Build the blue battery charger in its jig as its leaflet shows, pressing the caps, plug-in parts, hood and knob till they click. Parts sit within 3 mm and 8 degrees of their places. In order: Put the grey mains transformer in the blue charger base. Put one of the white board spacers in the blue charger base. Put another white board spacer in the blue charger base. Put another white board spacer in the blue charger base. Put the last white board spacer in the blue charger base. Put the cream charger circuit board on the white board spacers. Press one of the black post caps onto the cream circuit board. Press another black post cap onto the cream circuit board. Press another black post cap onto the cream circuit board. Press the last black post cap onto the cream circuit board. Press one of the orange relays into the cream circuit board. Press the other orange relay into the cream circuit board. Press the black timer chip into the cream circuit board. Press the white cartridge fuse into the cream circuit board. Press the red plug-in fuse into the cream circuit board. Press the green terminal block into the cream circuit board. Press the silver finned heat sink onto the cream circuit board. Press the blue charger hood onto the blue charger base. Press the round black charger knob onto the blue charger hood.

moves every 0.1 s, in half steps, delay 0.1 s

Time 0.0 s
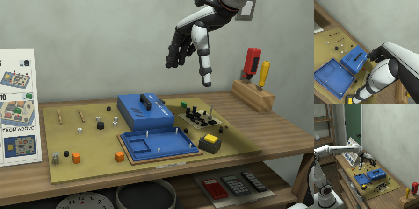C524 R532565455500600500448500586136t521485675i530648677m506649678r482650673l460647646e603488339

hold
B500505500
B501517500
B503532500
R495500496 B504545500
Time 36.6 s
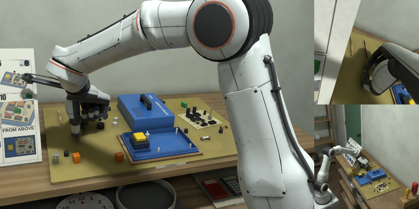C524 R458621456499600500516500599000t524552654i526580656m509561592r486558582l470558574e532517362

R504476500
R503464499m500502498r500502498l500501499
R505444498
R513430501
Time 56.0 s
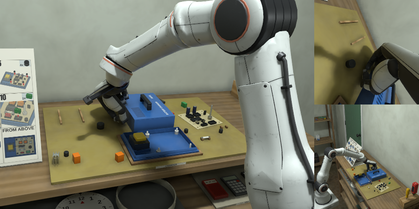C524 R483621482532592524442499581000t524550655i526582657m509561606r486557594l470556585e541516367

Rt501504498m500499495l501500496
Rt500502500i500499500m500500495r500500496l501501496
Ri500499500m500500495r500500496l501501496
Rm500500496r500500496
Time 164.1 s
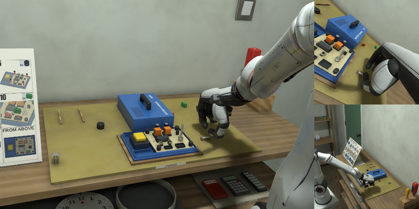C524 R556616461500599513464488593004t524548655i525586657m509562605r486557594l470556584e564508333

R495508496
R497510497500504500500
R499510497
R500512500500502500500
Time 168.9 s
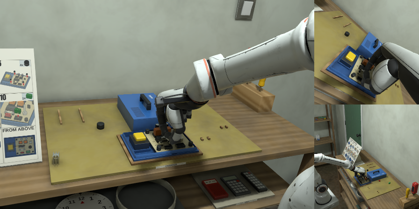C524 R522612442501599514464488592000t525555654i526575656m509563592r486559582l469558574e572510316

hold
hold
R501504498500502500500
R501508498499504502500
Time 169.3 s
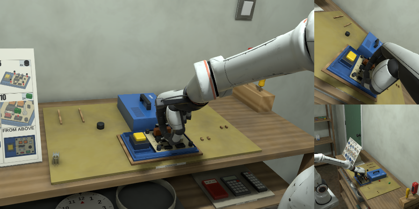C524 R522613442501599514464488593000t525555654i526575656m509563592r486559582l469558574e572510316

R500510500
R500508500
R500506500
R500504500
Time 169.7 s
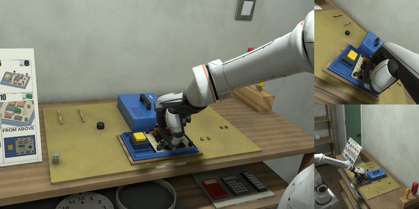C524 R522614441500599513465488593000t525555654i526575656m509563592r486559582l469558574e572510317

hold
hold
hold
Rt500501499i500498499
R500498500t499500500i500499500
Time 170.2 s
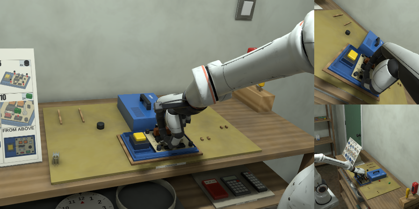C524 R522615442500599513465488593000t525555654i526575656m509563592r486559582l469558574e572510317

R500496500t500499500i500501500
R502494501t500498500i500502500
R502492501t500497500i499503500
R500490500
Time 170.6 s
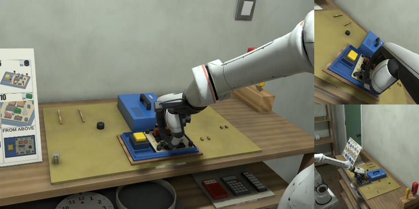C524 R522614442500599513465487593000t524553654i526577656m509563592r486559582l469558574e572510316

R501492498t500499500i499503500m500498504r500499503l500498503
Rt500501500i500503500m500497506l501497504
Rm500497506r501496505l501498508
Ri500501500m499501508r500497505
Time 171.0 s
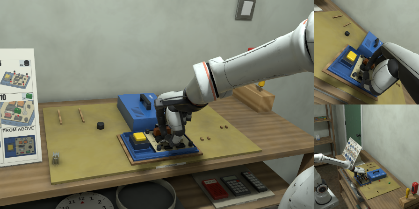C524 R522613441500599513465488593000t524552654i526581656m509560597r486558585l470556578e572511316

R500500500499500497500t500503500i500497500m499502508r500500508l500500506
R502498494495500492500t500505500i500495500
R505496491492500486500
R505498493494500489500t500504500i501495500
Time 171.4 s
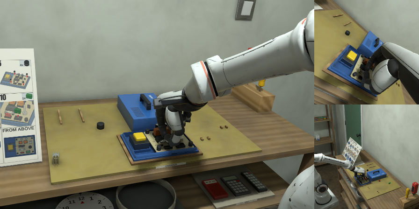C524 R523613440504599511465491593000t524556654i526578657m509561605r486557594l470555585e573510317

R503502499t500499500i500499499
R503506499t500502499i500496498m500501498r500500498l501500498
R502506501t500503498i500496498m500499495r500500496l501501496
R500508500i501496499m500500495r500500496
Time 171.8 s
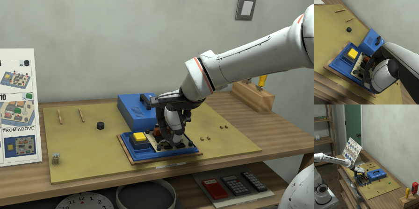C524 R523613440508599509465494593000t524557654i526576656m509562604r486557593l470556584e572510318

R500510500t500502500i501498500m500500495r500500496l501500496
R501510498m499500496r500500496l500500497
R501512498t500501500i500499500m500501497r500501497l500501497
R501514498t500502499r499502498
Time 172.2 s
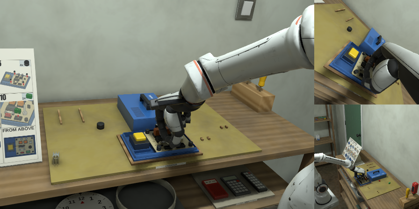C524 R523615440507599509465494593000t524557655i527575656m508561597r486557587l470556579e572510318

R501516498
Rt500502499
R503514497t500501499i500500501
hold
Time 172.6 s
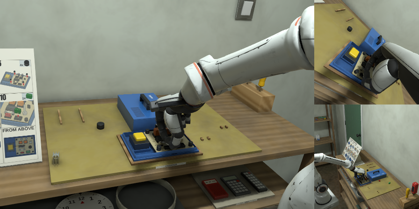C524 R523615440507599509465494593000t524557654i527574655m509562596r486558586l469557578e572510319

Ri500501501
hold
R501504498t500498500i500504501m500500502r500500502l501499502
R500498500500500500500t500492501i499510502m500500503r500500503l501498504
R500496500t500488502i498513502m500500503r500501505l501498506
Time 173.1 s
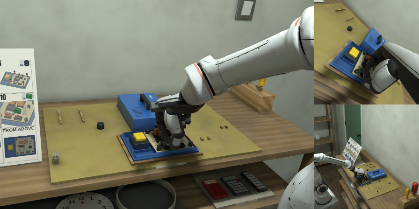C524 R523615440507599509465494593000t524556654i527576655m509562598r486558587l470557579e572510318

R502496501t500490501i498512502m500500503r500500503l501499504
R502494501t500495500m500500503r500500503l500500503
R501488503i499505501m500500503r500499502
R499476502m500500503r500499502
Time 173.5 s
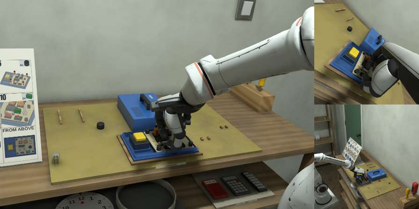C524 R523614440507599510465494593010t524544655i525589657m509562602r486558592l470555585e572510318

R500460504499498502500t500501500i499500500m500500503
R503444514496494505500
R508438531495492507500i500499500
R511452562495490509500m500500501
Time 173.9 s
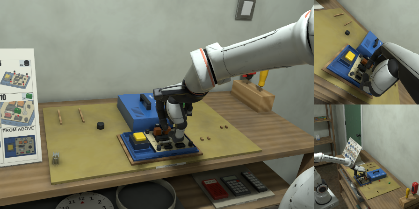C524 R524603443504600508461494592010t524545655i525590657m509562605r486557593l470555585e571510316

R514472591492488510500
R516490609489486511500
R517498612491486512500
R517500612493486512500
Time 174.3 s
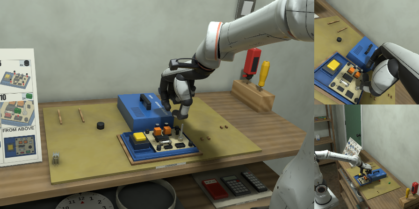C524 R526599461497600501453497588009t524545655i525590657m509562605r486557593l470555585e564508339

R517502612492486514500
R518510610491486512500
R517522605491488512500
R513542582494490510500
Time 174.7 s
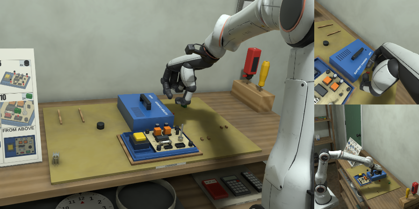C524 R530601488488599491443500582009t524545655i525590657m509562605r486557593l470555585e563513369

R510560557496492509500
R504560527498494506500
R503548508499496504500
R501526496
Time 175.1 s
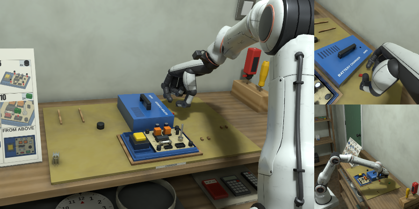C524 R531612496484598487438500578009t524545655i525590657m509562605r486557593l470555585e564520383

R500510496
hold
hold
hold
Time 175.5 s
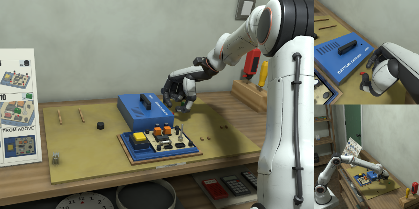C524 R531615496484598487438500578009t524545655i525590657m509562605r486557593l470555585e565520383

hold
R501496496
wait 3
R499500497
R496502494500504500500
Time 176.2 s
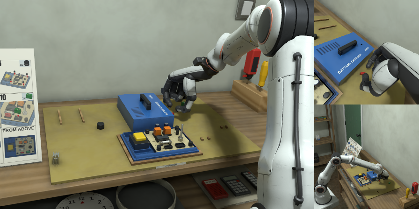C524 R531615495484598487438500579009t524545655i525590657m509562605r486557593l470555585e564520383

R495506492500508500500
R496508494500508500500
R499508497502508501500
R501510498502508501500
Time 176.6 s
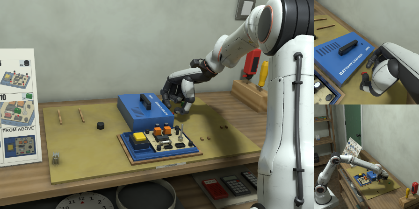C524 R530617495483598488443500582009t524545655i525590657m509562605r486557593l470555585e564519381

R501510496
R501508498
R501510498
R501510498
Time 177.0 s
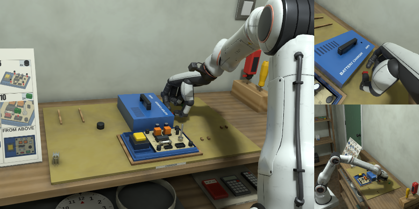C524 R530619495482598489444499583009t524545655i525590657m509562605r486557593l470555585e564519381

R501508498500502500500
hold
hold
hold
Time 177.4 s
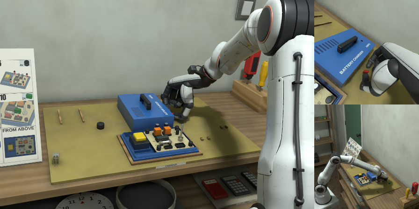C524 R530621495482598489445499584009t524546655i525589657m509562605r486557593l470555585e564519381

Rt500504500i500496500
hold
Rt500504500i500496500
Rt500503500i500496500
Ri500496500
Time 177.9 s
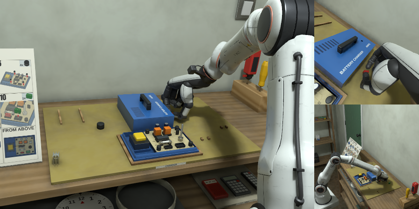C524 R530621495482598489445499584002t524550655i525585657m509562605r486557593l470555585e564519381

Rt500502500i501496500
Rt500503500i501495500
Rt500503500
Rt500504500i500495500
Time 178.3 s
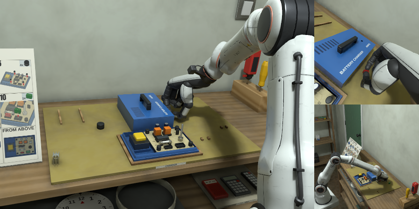C524 R530621495482598489445499584000t524553655i526580658m509562605r486557593l470555585e564519381

Rt500500499i500499499
Rt501502498i501497497m500500498r500500499l501500498
Rt501504497i501495496m500499495r500500496l501500496
Rt501505497i501494497r500500496
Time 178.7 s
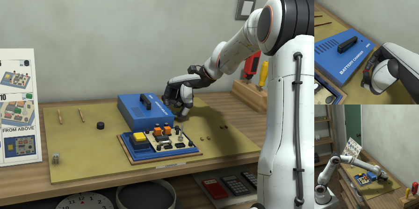C524 R530621495482598489445499584000t525554654i527578656m509562603r486557592l470555583e564519381

Rm500500495r500500496l501501496
Rm500500495r500500496l501501496
Rm500500496r500501496
Rm500500496r500501496l500501497
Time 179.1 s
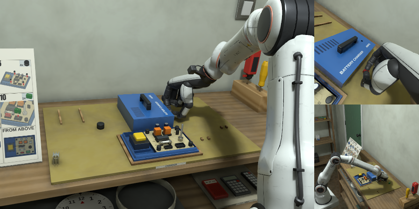C524 R530621495482598489445499584000t525554654i527578656m509561597r486557586l470556578e564519381

R501496498m500500496r500501496l500501497
R501490498m500500496r499501496l500501497
R501484498500502500500m500501496r499501497l500501497
R501476496500510500500
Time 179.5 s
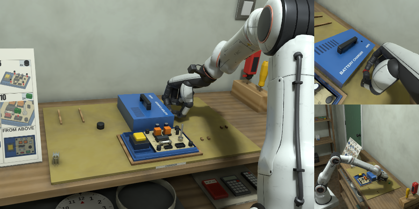C524 R530618495482598489447500585000t525554654i527578656m509562591r486559581l469558574e564519381

R500470496500520500500m500502498r500502498l500501498
R500464496501532498500
R500458494501540498500
R499456491501542498500
